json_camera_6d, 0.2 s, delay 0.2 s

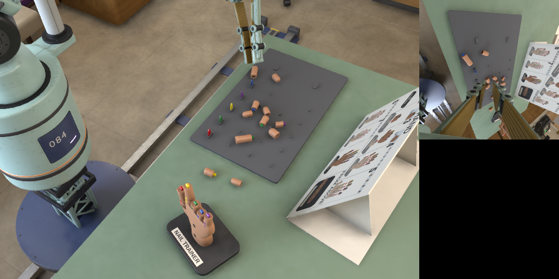R 124 -242 1262, 14 96 24, 58 12 -81, 22. Base. Camera 968, -5 -63 -78
{"arm": {"position": [0.124, -0.242, 1.262], "rotation": [0.805, -0.255, 0.536, 0.576, 0.118, -0.809], "gripper": 0.022}, "base": [0.000, 0.000, 0.000]}

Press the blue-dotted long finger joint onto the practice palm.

{"arm": {"position": [0.131, -0.276, 1.308], "rotation": [0.613, -0.417, 0.671, 0.778, 0.168, -0.605], "gripper": 0.022}, "base": [0.000, 0.000, 0.000]}
